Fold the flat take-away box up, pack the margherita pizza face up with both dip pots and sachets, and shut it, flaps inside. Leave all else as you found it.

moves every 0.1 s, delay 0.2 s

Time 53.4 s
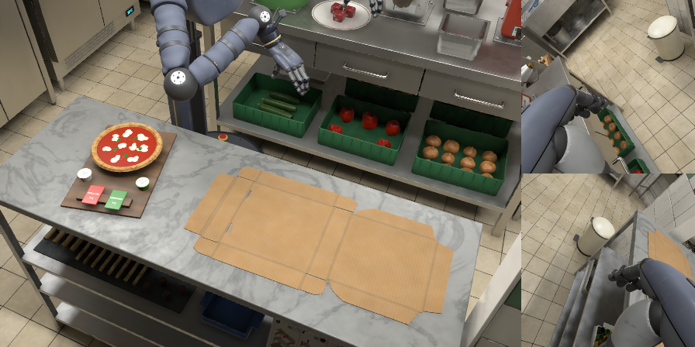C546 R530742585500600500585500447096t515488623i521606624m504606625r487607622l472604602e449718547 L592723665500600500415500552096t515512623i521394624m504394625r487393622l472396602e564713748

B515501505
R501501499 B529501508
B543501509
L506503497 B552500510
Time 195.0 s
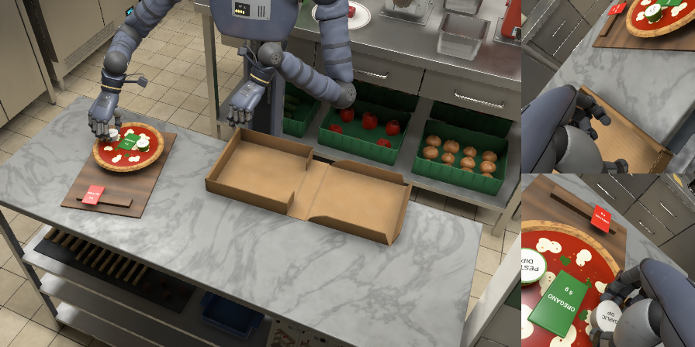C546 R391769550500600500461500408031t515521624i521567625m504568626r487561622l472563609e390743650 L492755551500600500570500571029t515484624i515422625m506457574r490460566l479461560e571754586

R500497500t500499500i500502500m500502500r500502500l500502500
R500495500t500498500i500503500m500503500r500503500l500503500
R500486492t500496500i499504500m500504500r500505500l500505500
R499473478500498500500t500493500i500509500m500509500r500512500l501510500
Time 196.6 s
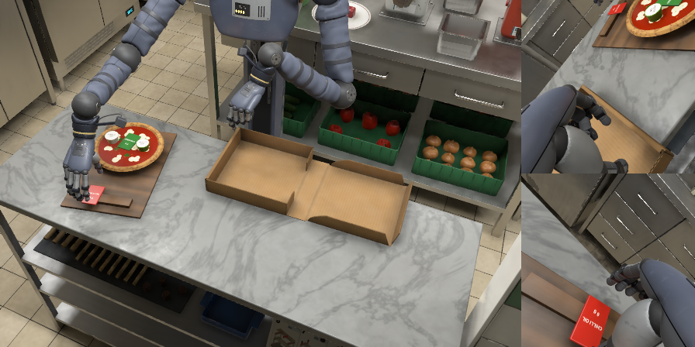C546 R389767495500600501482501402088t515495625i521598625m504599625r487599621l473595607e399731598 L492755551500600500570500571029t515484624i515422625m506457574r490460566l479461560e571754586

hold
hold
hold
hold
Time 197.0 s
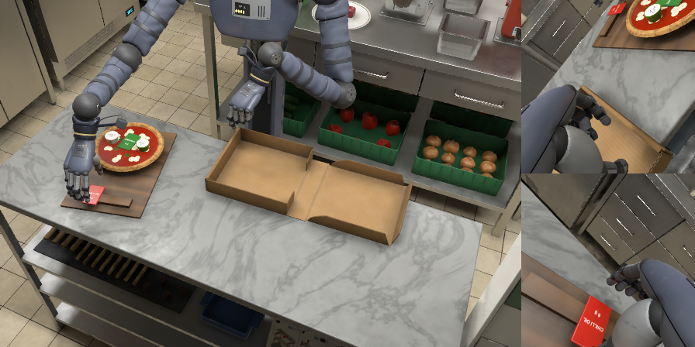C546 R389767495500600500482500402088t515495625i521598625m504599625r487599621l473595607e400731598 L492755551500600500570500571029t515484624i515422625m506457574r490460566l479461560e571754586

R499500501
hold
hold
hold
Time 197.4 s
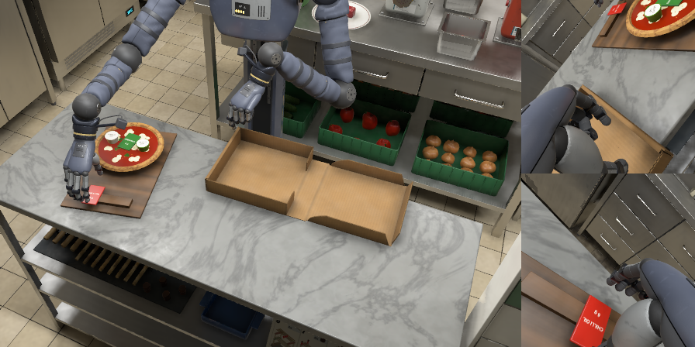C546 R388767495500600500482500402088t515495625i521598625m504599625r487599621l473595607e400731598 L492755551500600500570500571029t515484624i515422625m506457574r490460566l479461560e571754586

R500509500
R501518500
R501522500
R500520499
R500512500
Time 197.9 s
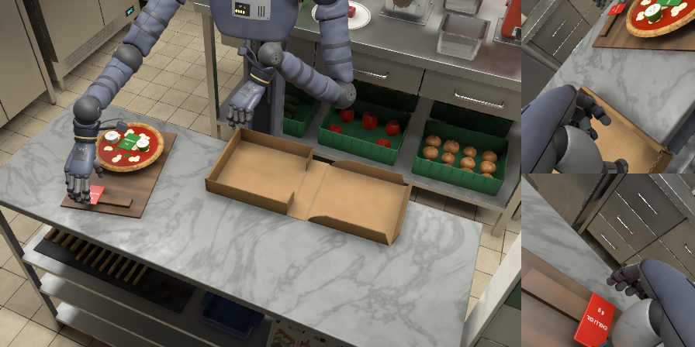C546 R388771495500600500482500402088t515495625i521598625m504599625r487599621l473596607e401732598 L492755551500600500570500571029t515484624i515422625m506457574r490460566l479461560e571754586

hold
hold
hold
hold
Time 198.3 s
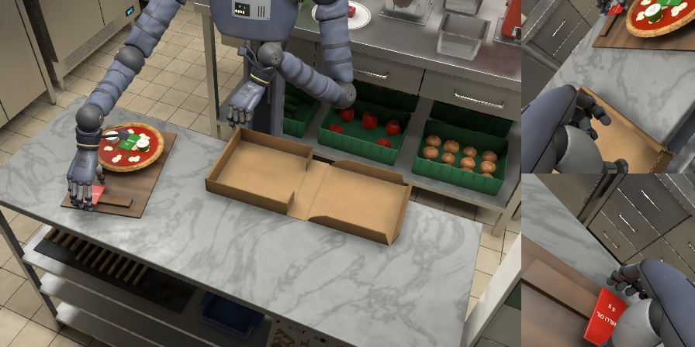C546 R388777495500600500482500402088t515495625i521598625m504599625r487599621l473596607e402734598 L492755551500600500570500571029t515484624i515422625m506457574r490460566l479461560e571754586

Rt500507500i500492500m500492500r500491500l500491503
Rt500511500i500488500m500488500r500487500l500488503
Rt500510500i500489500m500488500r500487500l500488502
Rt500509500i500489500m500488500r500489500l499500499
Rt500501500i500495500m500495500r500495500
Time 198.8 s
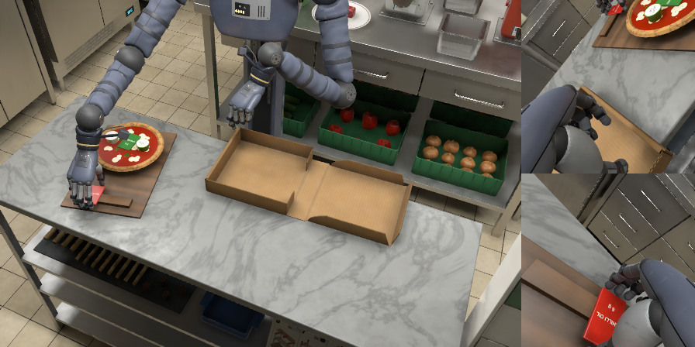C546 R388777495500600500482500402071t515503625i521589626m504590625r487589621l473584611e402734598 L492755551500600500570500571029t515484624i515422625m506457574r490460566l479461560e571754586

Rt500502500i501500500m500501500r500499500l500502499
Rt500508500i500499500m500502500r501500500
hold
R500498500t499509500m500498500l500498500
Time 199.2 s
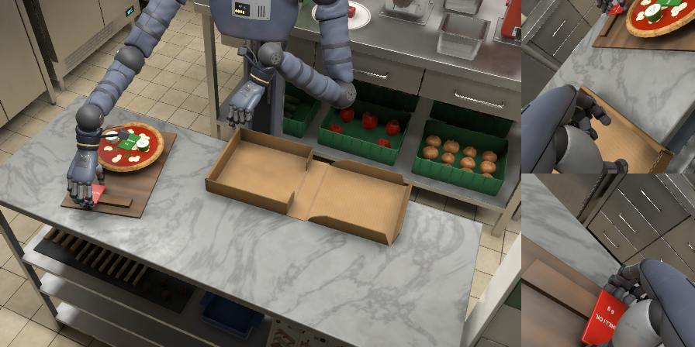C546 R388777495500600500482500402068t516503625i521585626m504586625r487584621l472585609e402734598 L492755551500600500570500571029t515484624i515422625m506457574r490460566l479461560e571754586

R500495500i500496500m500497500r500499500
R501481503
R503460508
R507457523500501500500t500507500
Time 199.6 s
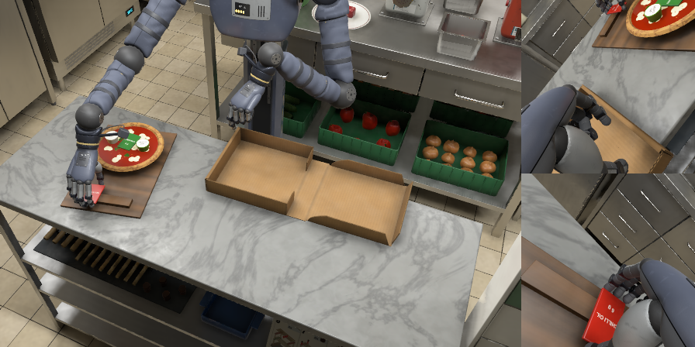C546 R388775496500600500482500402066t515505624i521586626m504587626r488585622l473583609e401733598 L492755551500600500570500571029t515484624i515422625m506457574r490460566l479461560e571754586

R514473543500503500500
R518490557501504500500
R519497561501504499500
R519499561501503499500
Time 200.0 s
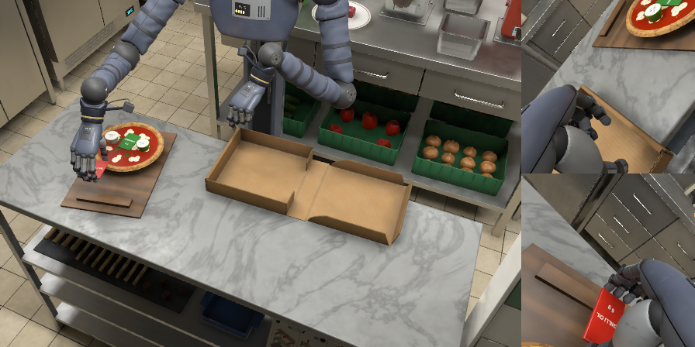C546 R393760509499600499479499402066t515505624i521586625m504586626r488585622l473583609e396735607 L492755551500600500571500571029t515484624i515422625m506457574r490460566l479461560e571754586

R519500560501503500500
R518508555501503500500
R515523545501503499500
R509528530
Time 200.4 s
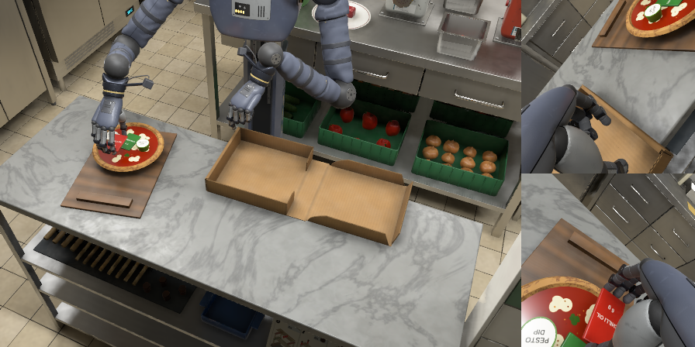C546 R401760535499600499474499403066t515505624i521586625m504586626r488585622l473583609e391742629 L492755551500600500571500571029t515484624i515422625m506457574r490460566l479461560e571754586

R504520513
R501510502
R500505499
hold
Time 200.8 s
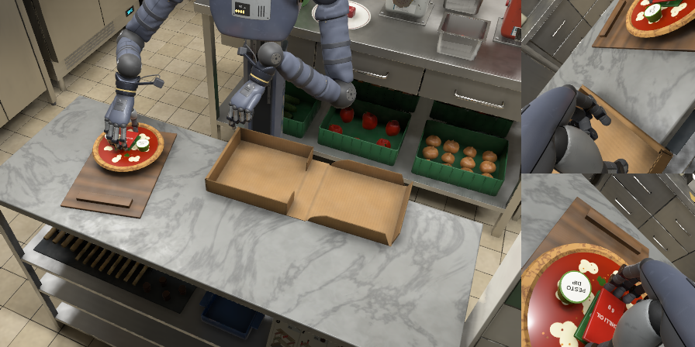C546 R405769546500600500472500404066t515505624i521586625m504586626r488585622l473583609e392745644 L492755551500600500570500571029t515484624i515422625m506457574r490460566l479461560e571754586

hold
R500499501t501506500i500497500 Lt501505500i500496500
R500498500t500502500i500499500m500499500r499500500 Lt501513500i500488500
R500496500t500499500i500501500m500501500r500501500l500501500 Lt500516500i500484500
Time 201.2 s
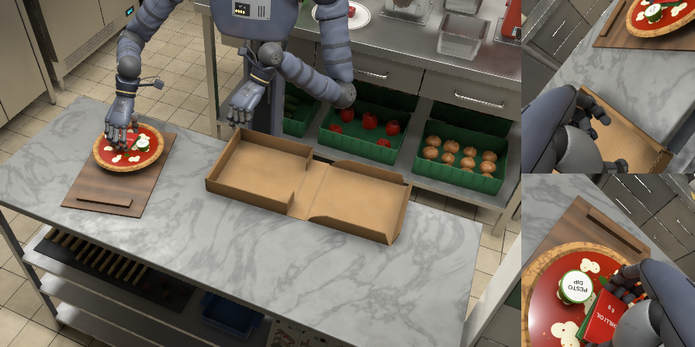C546 R405770546500600500472500404066t515505624i521586625m504586626r488585621l473583609e393746644 L492755551500600500570500571029t515484624i515422625m506457574r490460566l479461560e571754586

R500492500499499500500t500498500i500502500m500502500r500503500l500503500 L497500499501499501500
R496477501496495499500t500497500i500504500m500504500r501504500 L483501494504497506500
R490465502492490498500t500496500i500505500m500505500r500505500 L468502488507494512500
R485472503488485497500t500494500i500508500m500508500r500509500l500509498 L461503486509492514500t500501500e478502500
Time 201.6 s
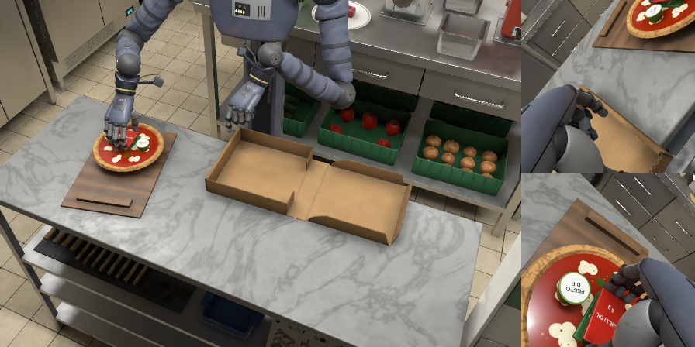C546 R405767546501600499474499404070t515503624i521588625m504588626r488587622l473585609e392745644 L490755550498600501570500572053t515499625i515407625m506457574r490460566l479461560e570754586

R482484504486481496500t500496500l500509498 L459503487509492515500e488495489
R481491504484480495500 L460503487509492515500e496491482
R481493504483479495500r500502500l500504498 L462504485509492515500e497489480
R480494503483479496500l500503499 L461504485509492516500e496489481
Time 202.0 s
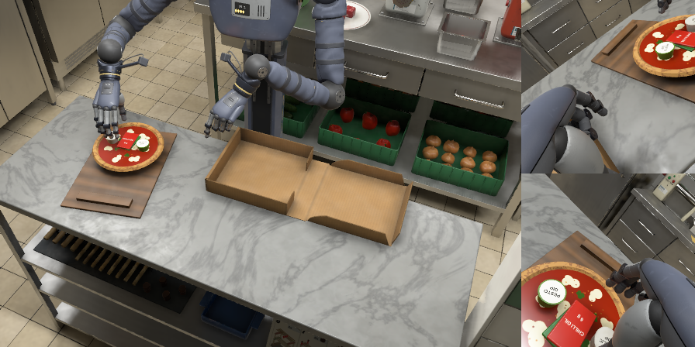C546 R398756547508598481497481402083t515497624i521596626m504596626r488596622l472594607e385737653 L472756545476596513561504579054t515501625i515406625m506457574r490460566l479461560e562755584

R479495503484480496500e500496510 L460504486510492516500e494488482
R479496503484480495500l500501500 L460504486510492515500e487493489
R480497502483479495500 L461504486509491515500e478501501
R481497502483479496500 L461505487509491515500e472506509
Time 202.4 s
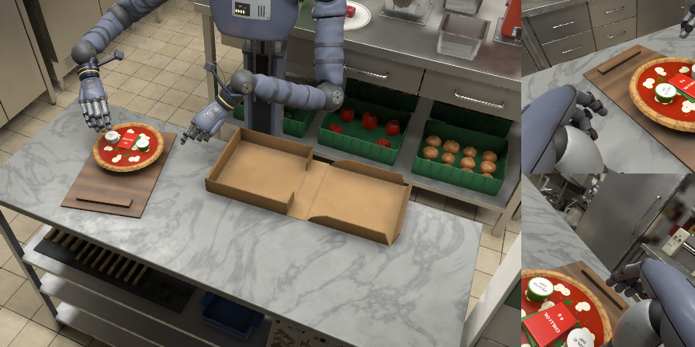C546 R390753547523590462525457413084t515497624i521596626m504596626r488597622l472597606e382732663 L454757539454586523550504587054t515501625i515406625m506457574r490460566l479461560e560749576

R481499502484479496500 L462508487509492515500e471506512
R482509502485481496500l500501500 L468517489507493513500e476506513
R486517501487484497500 L477524492505495509500
R493513500493491499500 L488518496503497505500
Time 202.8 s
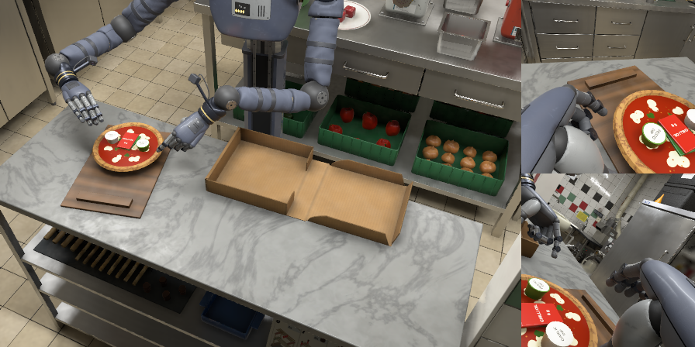C546 R381752548542576451545436438084t515497624i521596626m504596626r488597622l472597606e386738654 L436760534433569527539501592054t515501625i515406625m506457574r490460566l479461560e548751577

R498504500498497500500
hold
R501499501
hold
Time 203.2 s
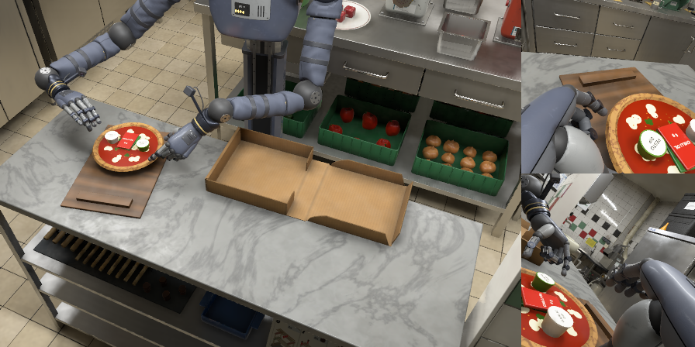C546 R379757548550570449550429450084t515497624i521596626m504596626r488597622l472598606e386740645 L431766532428564527535499594054t515501625i515406625m506457574r490460566l479461560e543752581

hold
L500500499
hold
hold
